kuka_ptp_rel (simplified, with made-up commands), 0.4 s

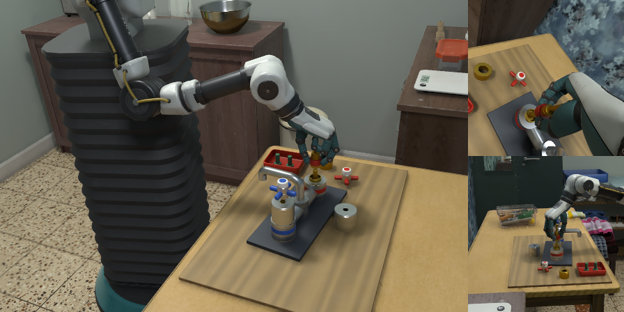R joints 15 14 93 18 -71 -7, 521 -301 121, -1 -1 -100, 99 13 -1, 19, tips 15 29 125, 23 62 125, 6 63 126, -10 42 56, -22 41 52. Torso joints 410. Base. Camera 512 -1253 682, -16 85 -50, 99 15 -7

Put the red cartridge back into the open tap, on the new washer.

PTP_REL {A1 0.11, A2 -0.03, A3 -0.40, A4 0.02, A5 0.27, A6 -0.12}
GRIP(4.1)
